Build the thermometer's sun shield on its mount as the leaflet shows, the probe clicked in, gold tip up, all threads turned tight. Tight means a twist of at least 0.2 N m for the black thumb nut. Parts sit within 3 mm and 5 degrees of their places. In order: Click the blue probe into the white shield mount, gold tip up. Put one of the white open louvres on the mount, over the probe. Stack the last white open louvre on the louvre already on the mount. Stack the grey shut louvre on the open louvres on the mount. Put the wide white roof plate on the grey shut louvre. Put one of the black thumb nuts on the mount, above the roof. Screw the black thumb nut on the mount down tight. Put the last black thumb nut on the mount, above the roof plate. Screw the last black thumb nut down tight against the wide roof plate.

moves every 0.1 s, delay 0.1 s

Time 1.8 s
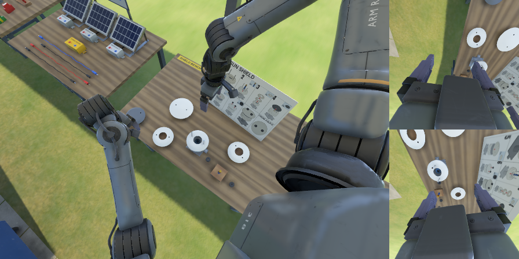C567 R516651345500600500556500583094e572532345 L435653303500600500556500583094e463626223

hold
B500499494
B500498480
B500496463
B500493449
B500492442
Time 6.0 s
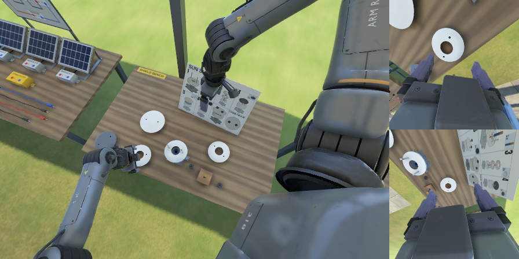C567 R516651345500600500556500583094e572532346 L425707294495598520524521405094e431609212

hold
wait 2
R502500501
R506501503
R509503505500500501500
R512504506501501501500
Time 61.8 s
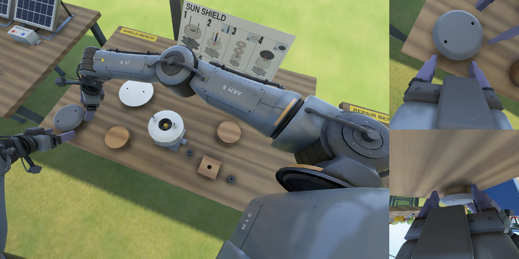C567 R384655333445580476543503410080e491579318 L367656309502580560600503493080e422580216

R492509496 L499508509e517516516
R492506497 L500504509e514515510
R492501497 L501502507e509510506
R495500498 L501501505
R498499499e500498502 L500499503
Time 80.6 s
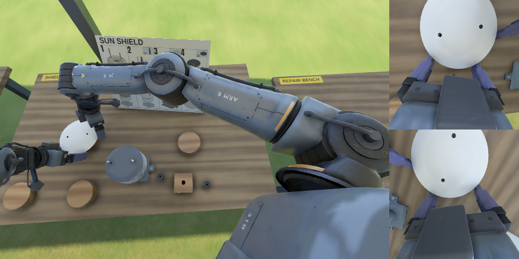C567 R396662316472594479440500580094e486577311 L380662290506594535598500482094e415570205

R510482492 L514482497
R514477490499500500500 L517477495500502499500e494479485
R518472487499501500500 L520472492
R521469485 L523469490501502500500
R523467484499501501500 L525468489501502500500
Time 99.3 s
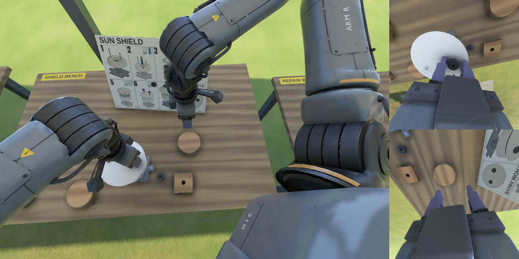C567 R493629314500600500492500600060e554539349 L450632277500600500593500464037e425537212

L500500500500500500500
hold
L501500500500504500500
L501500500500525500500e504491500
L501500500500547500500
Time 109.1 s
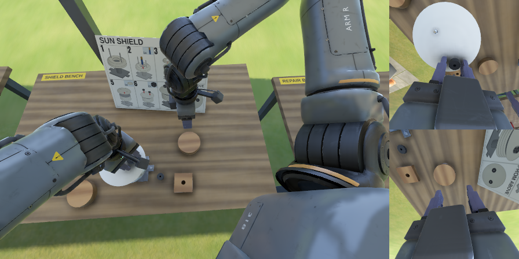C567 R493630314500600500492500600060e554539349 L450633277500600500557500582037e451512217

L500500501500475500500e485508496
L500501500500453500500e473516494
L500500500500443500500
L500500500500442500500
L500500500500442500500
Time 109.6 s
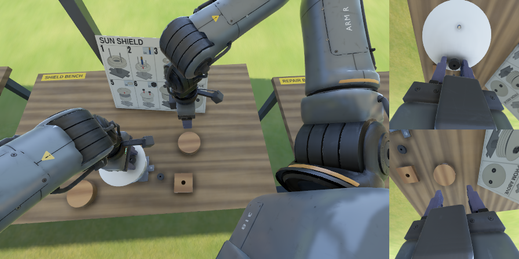C567 R493630314500600500492500600060e554539349 L450632277500600500488500599037e443517215

L500500500500442500500
L500500500500442500500
L500500500500442500500
L500500500500442500500e490512500
L500500500500442500500
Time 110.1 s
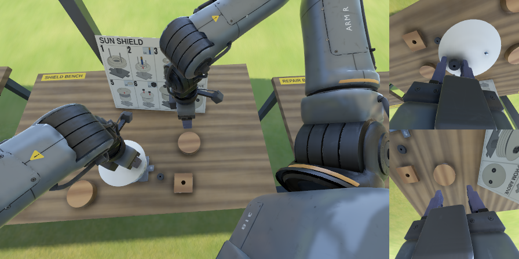C567 R493630314500600500492500600060e554539349 L450632277500600500405500532037e433525213

L500500500499443500500
L500501500499442500500
L500500500500442501500
L500500500500442501500e494510499
L500500500500442500500e497506500
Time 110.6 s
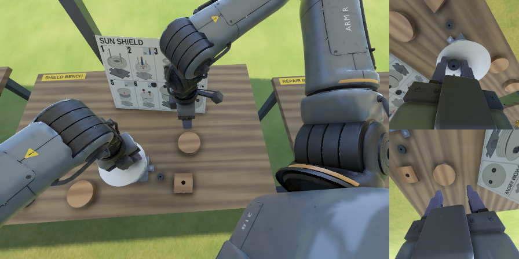C567 R493630314500600500492500600060e554539349 L450633277500600500429500429037e427533212

L501500500500442500500
L500500500500442500500
L500500500500442500500e496509500
L500500500500441500500e500500500
L500500500500441500500e501498500
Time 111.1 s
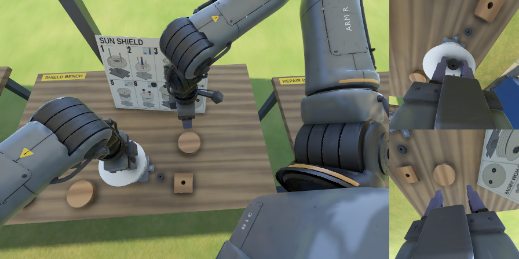C567 R493630314500600500492500600060e554539349 L450632277500600500534500406037e425539212

L500500500500442500500e501499501
L500500500500446500463e501499501
L500500500500467500500
L500500500500489500500
hold
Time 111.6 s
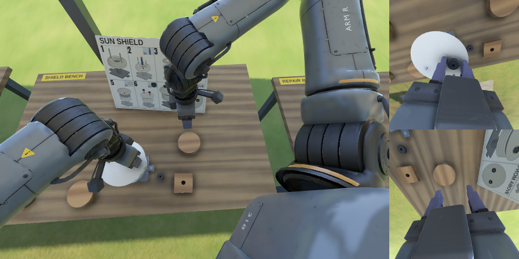C567 R493630314500600500492500600060e554539349 L450633277500600500593500464036e425538212

hold
hold
L501500500500504500500
L501500500500525500500
L501500500500548500500e507488501
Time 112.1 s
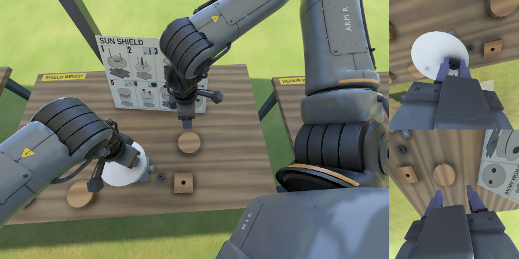C567 R493630314500600500492500600060e554539349 L450633277500600500590500457025e425538212

L501500500500557500500
L501500500500558500500e510484501
L502500500500558500500
L502500499500558500500
L502500499499558500500e512484502
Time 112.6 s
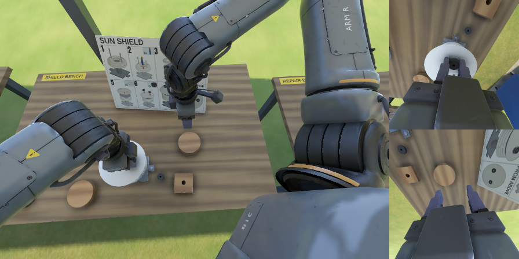C567 R493630314500600500492500600060e554539349 L450632277500600500504500400025e429531212

L502500499499558500500
L502500499500559500500e514484502
L502500499500559500500
L501500498500558500500
L501500498499558500500e516485503
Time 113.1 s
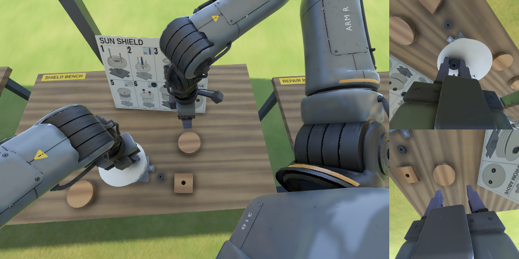C567 R493630314500600500492500600060e554539349 L450632277500600500412500453025e436522213

L501500498499558500500
L501500498500558500500
L501500498500558500500e519487504
L500500498499558500500e515490503
L500500498500559501500e507496502
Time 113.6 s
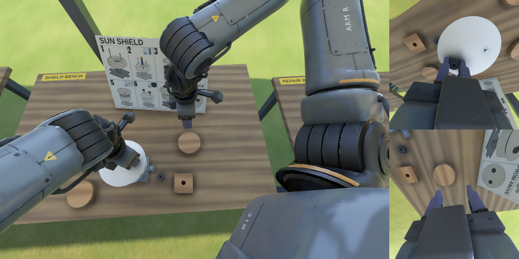C567 R493630314500600500492500600060e554539349 L450632277500600500419500559025e445515215

L500500498500559501500e502498501
L500500499500558500500e500500500
L500500499500558500500e504498501
L500500499500558500500
L500500499500554501500
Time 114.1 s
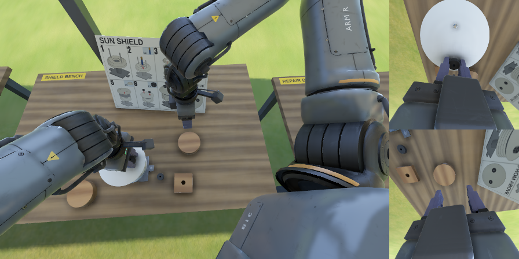C567 R493630314500600500492500600060e554539349 L450633277501600500519500598025e447514216

L500500499500533501500
L500500500500511500500
hold
hold
L500500500500500500512
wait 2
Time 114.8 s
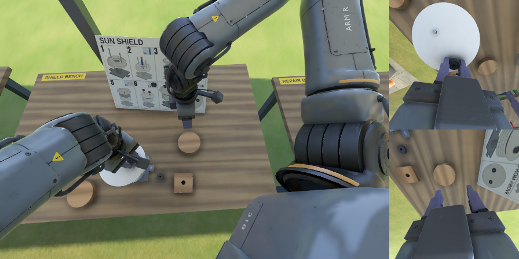C567 R493630314500600500492500600060e554539349 L450633277500600500557500582025e451512217

hold
hold
hold
L500500500500495500500
L500500500500475500500e483509496
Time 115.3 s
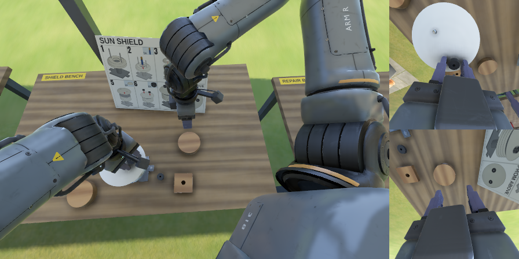C567 R493630314500600500492500600060e554539349 L450633277500600500556500583037e451512217

L500500500500453500500
L499500500500444500500
L500500500500442500500
L501500500500442500500
L500500500500442500500
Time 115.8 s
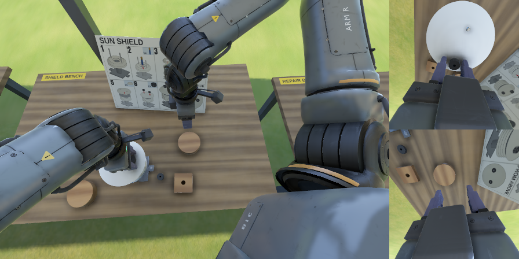C567 R493630314500600500492500600060e554539349 L450633277500600500467500594037e441518215

L499500500500442500500
L500500500500442500500
L500500500500442500500
L500500500500442500500e490513499
L500500500500442500500
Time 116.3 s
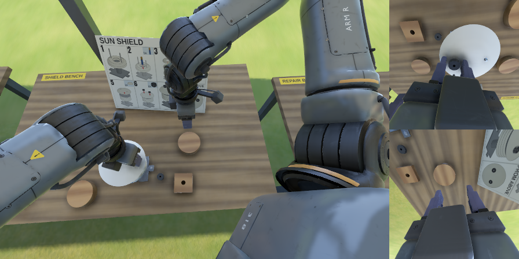C567 R493630314500600500492500600060e554539349 L450633277500600500401500511037e432526213

L500500500500442500500
L500501500500442500500
L500500500499442500500e493512500
L501500500500442500500e497506501
L501500500500442500500
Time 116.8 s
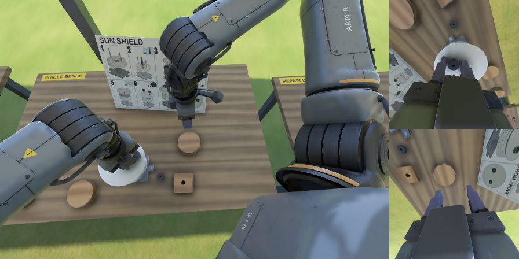C567 R493630314500600500492500600060e554539349 L450632277500600500447500415037e427534212

L500501500500442500500
L499500500500442500500e495512500
L500500500500442500500e498505500
L501500500500441500500e502498501
L500500500500442500500e501499501
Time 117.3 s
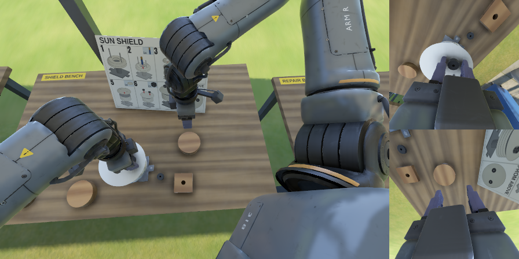C567 R493630314500600500492500600060e554539349 L450632277500600500554500416037e424539212

L500500500500446500463e502497501
L500500500500466500500
hold
hold
hold
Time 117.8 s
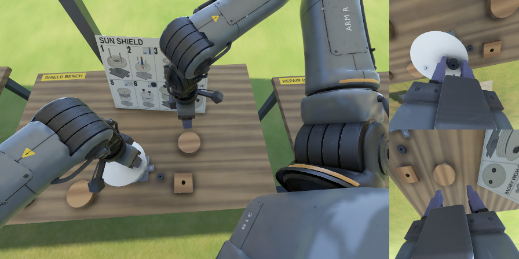C567 R493630314500600500492500600060e554539349 L450633277500600500593500464035e425538212

hold
L501500500500504499500
L501500500500525499500e505491501
L501500500500547500500
L501500500500557500500
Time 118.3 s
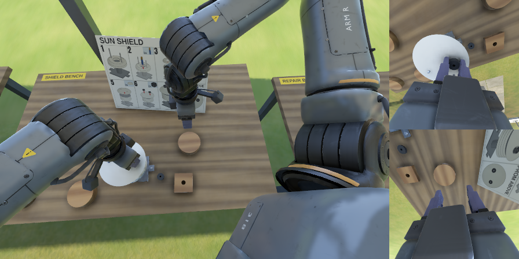C567 R493630314500600500492500600060e554539349 L450633277500600500580500440026e426536212

L501500500500558500500e510485501
L501500499500558500500
L501500499500558500500
L501500499500558500500e512484502
L501500499500558500500
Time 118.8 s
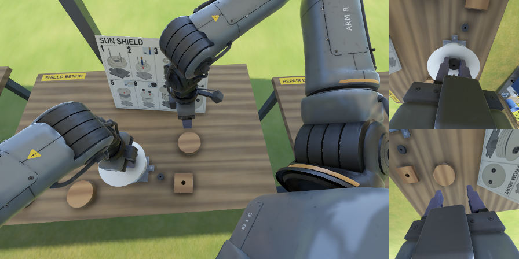C567 R493629314500600500492500600060e554539349 L450632277500600500482500402026e431529212

L501500499500558500500
L501500499500558500500
L501500499500559500500e516484503
L501500499500559500500
L501500499500558500500
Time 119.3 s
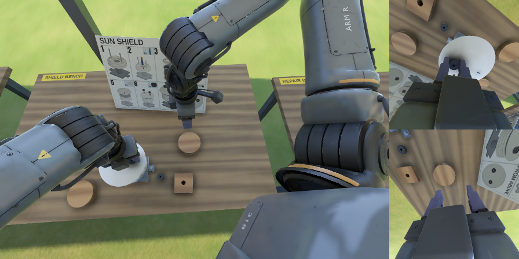C567 R493630314500600500492500600060e554539349 L450633277500600500403500474026e438521214

L501500499500558500500
L501500499500558500500e519487503
L500500499500558500500e512491502
L500500499500558500500e503497500
L500500499500558500500e502498500
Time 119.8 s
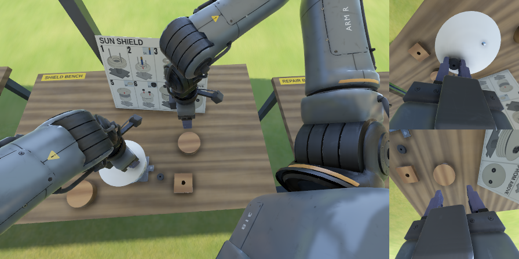C567 R493630314500600500492500600060e554539349 L450633277500600500435500576026e446515216

L500500499500558500500e500500499
L500500499500556500500e498500499
L500500499500547500500e499500499
L500500499500535500500
L500499499500520500500
